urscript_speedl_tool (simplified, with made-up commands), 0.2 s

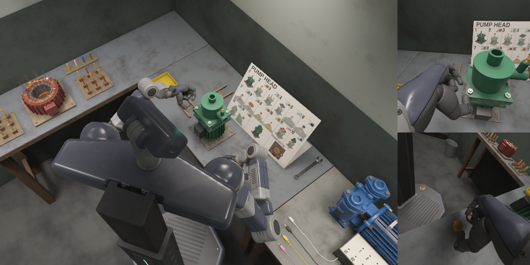R 75 1432 630, -4 99 -14, -97 0 26, 23, tips 16 20 106, 16 74 108, 6 43 74, -10 40 66, -22 39 59. L -71 1253 911, 50 82 -28, -50 1 -86, 13, tips 17 -27 107, 17 -67 108, 7 -43 74, -10 -40 66, -21 -39 59. Base. Camera 1466, -3 86 52, 100 3 0

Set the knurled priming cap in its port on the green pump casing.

right: speedl(in_tool([-0.006, -0.002, 0.042, 0.00, -0.02, -0.04]), a=5)
right: rq_move(194)
right: set_thumb([0.000, 0.000, 0.000])
right: set_index([0.000, 0.000, 0.000])
right: set_middle([0.000, 0.000, 0.000])
right: set_ring([0.000, 0.000, 0.000])
right: set_little([0.000, 0.000, 0.000])
left: speedl(in_tool([0.000, 0.000, 0.000, 0.00, 0.00, 0.00]), a=5)
left: rq_move(221)
left: set_thumb([0.000, 0.000, 0.000])
left: set_index([0.000, 0.000, 0.000])
left: set_middle([0.000, 0.000, 0.000])
left: set_ring([0.000, 0.000, 0.000])
left: set_little([0.000, 0.000, 0.000])
set_base([0.000, 0.000, 0.00])
